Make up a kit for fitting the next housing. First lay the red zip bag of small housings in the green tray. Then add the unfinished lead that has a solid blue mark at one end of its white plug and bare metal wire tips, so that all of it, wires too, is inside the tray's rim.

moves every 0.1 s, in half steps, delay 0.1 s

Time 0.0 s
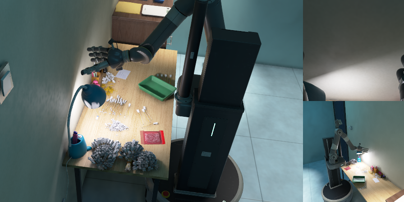C539 R445729592404529505508509599152t500408676i530590678m500590678r470590678e572630590

hold
Ri500503499r500503499
Ri500513494r500513494
Ri500520490r500520490
Ri500527483r500527483
Ri500521485r500521485
Ri500514489r500514489
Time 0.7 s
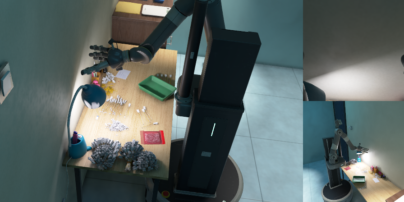C539 R445729592404529505508509599152t500407676i530614665m500590678r470614665e572630590

Ri500507494r500507494
hold
hold
R500496500
R500490500e500490500
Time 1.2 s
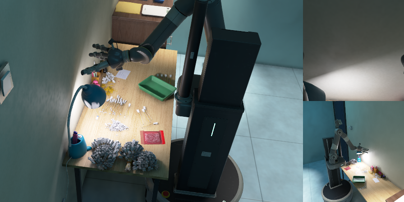C539 R445729592404529505508509599152t500407676i530624657m500590678r470624657e572630590

R500480500e498480500
R500472500e498470500
R502464500e500464500
R502456500e504458499
R500448500e510456498
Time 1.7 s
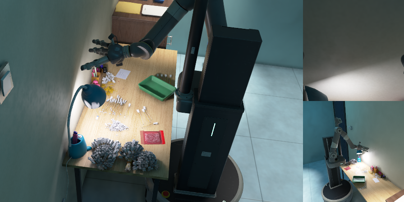C539 R445721592404529505508509599152t500407676i530624657m500590678r470624657e572624590

R500452500e506458499
R500456500e502458500
R500458500e500458500
R500458500e500460500
R500462500e498460500
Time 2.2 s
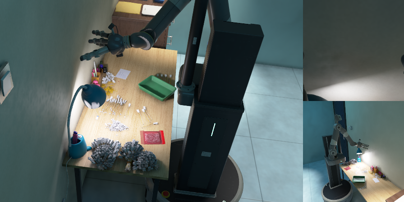C539 R445708592404529505508509599152t500407676i530624657m500590678r470624657e574612590

R500460500e498460500
R500462500e498460500
R502460500e500460500
R500460500e500460500
R500458500e500460500
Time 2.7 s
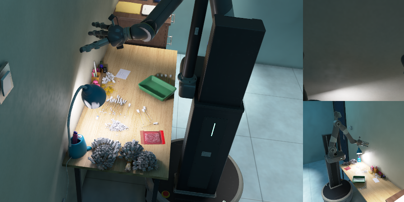C539 R445697592404529505508509599152t500407676i530624657m500590678r470624657e574601590

R500460500e498460500
R500460500e500458500
R500458500e500460500
R500458500e500460500
R502460500e498460500
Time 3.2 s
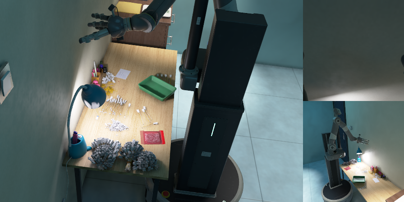C539 R445686592404529505508509599152t500407676i530624657m500590678r470624657e574590590

R502460500e498460500
R500460500e498460500
R500458500e500460500
R500458500e500460500
R500460500e498460500
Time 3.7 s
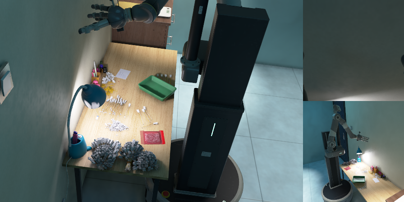C539 R445674592404529505508509599152t500407676i530624657m500590678r470624657e574579590

R500466500e494462501
R500476500e488466502
R500484500e492478501
hold
hold
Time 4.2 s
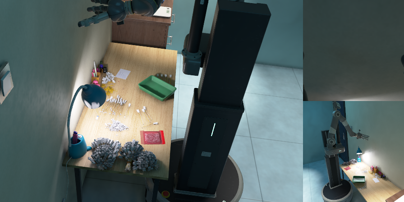C539 R445667592404529505508508599152t500407676i530624657m500590678r470624657e572569590

hold
hold
R508510499t500504500m500496500
R516524497500500498500t500512500m500488500
R525544493501500494500
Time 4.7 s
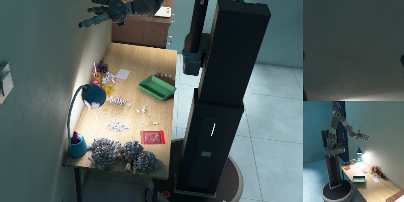C539 R446669592405529505508508599152t500410676i530624657m500587679r470624657e572569591

R533560490500500490500t500510499m500490499
R540574487500500488500t500508499m500490499
R546582485501500484500t500507500m500490500
R548586485501500482500t500507500m500495500
R548588485500500480500t500503500
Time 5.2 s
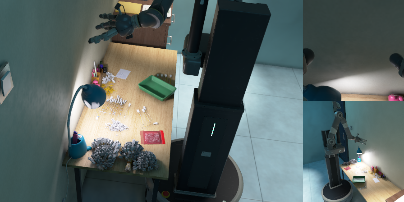C539 R457688589409540505509507599121t500425676i530624657m500569678r470624657e565572592

R548586485500500478500t500503501i500498502m500486501r500498502e461518497
R548586483500500478500t500499500i500501500m500499500r500501500e460518493
R548586483500500478500t500503500e460522495
R548586485500500476500t500503499e460524495
R548586485499500474500
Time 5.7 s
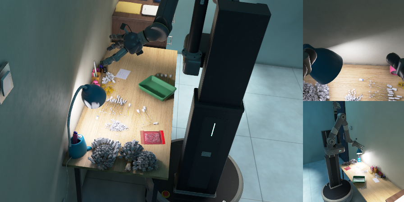C539 R470713584419558505510505599114t500428677i530625657m500566678r470625657e554578591

R548586483499502474500
R548586483500502476500
R547584481500500476500
R549584481499500474500e452538484
R549584481500502476500e451542478
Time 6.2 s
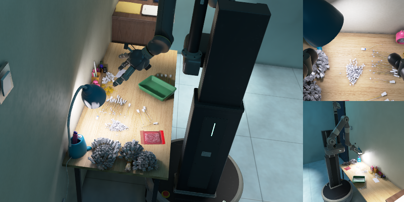C539 R484738580434575505512503599114t500430676i530624658m500567678r470624658e540587590

R551584478500502478500
R551584478500500478500
R551582478500500478500
R553580476498502480500
R554580474499502484500e453568474
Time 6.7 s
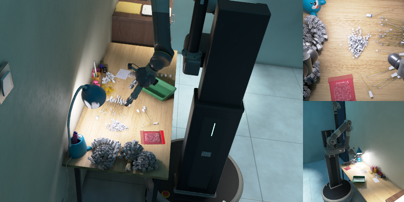C539 R498761574452587506513501599114t500430676i530624658m500567678r470624658e526602585

R554580472499500486500e452578484
R557580469500500488500e451588501
R557578467e453596498
R559576467499500496500e458610506
R560574463e465614498
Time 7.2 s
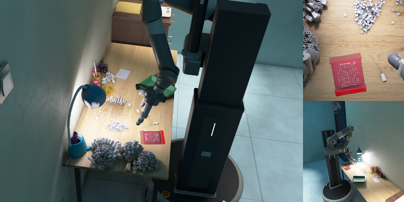C539 R514784565461592506514500599114t500430676i530624658m500567678r470624658e513625582

R557576467e473618487
R551578470e480624504
R540574474e489614508
R529568482
R520556488e502580512
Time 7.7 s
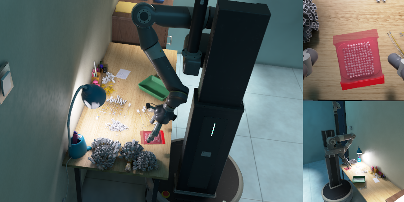C539 R527805557461592506514500599114t500430676i530624658m500567678r470624658e506657582

R513546494e504568532
R504532499e504544524
R500520500e504524509
R500508498500500500500e501508504
R502502500
